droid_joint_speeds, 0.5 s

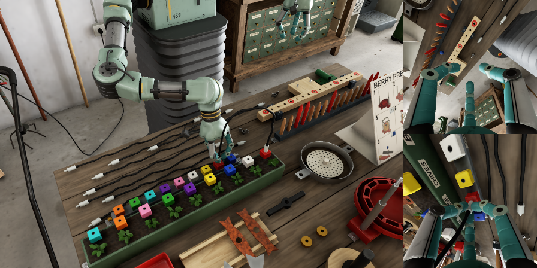R joints 69 31 -82 92 -150 92 84, 582 -147 70, 29 3 -96, -62 76 -17, 7, tips 0 -12 144, 10 6 144, -10 6 144. L joints 118 53 -101 117 -107 113 -88, 411 255 330, 0 0 -100, -41 -91 0, 42, tips 0 29 147, 25 -15 147, -25 -14 147. Torso joints 370. Base. Camera 1106 -519 802, -62 36 -70, 50 86 0

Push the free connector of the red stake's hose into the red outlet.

[-0.01, 0.00, 0.00, -0.01, 0.00, -0.01, 0.00, 0.84, 0.000, 0.000, 0.000, 0.000, 0.000, 0.000, 0.000, 0.000, 0.000, 0.00, 0.00, 0.00, 0.00, 0.00, 0.00, 0.00, 0.71, 0.000, 0.000, 0.000, 0.000, 0.000, 0.000, 0.000, 0.000, 0.000, 0.000, 0.000, 0.000, 0.000]
